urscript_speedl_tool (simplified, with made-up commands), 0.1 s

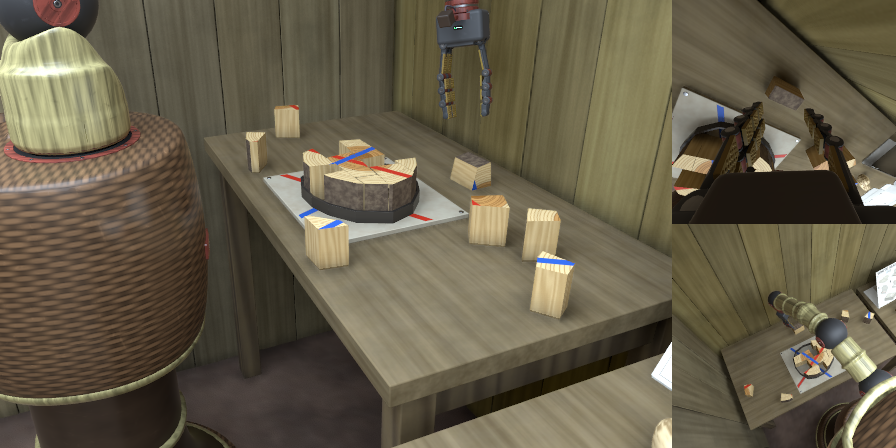R 253 348 1212, 8 97 -24, 86 -19 -47, 59. Base. Camera 497, -1 44 90, 100 1 0

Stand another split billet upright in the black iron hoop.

speedl(in_tool([-0.027, 0.052, 0.009, 0.65, 0.31, 1.24]), a=5)
rq_move(142)
set_base([0.000, 0.000, 0.00])
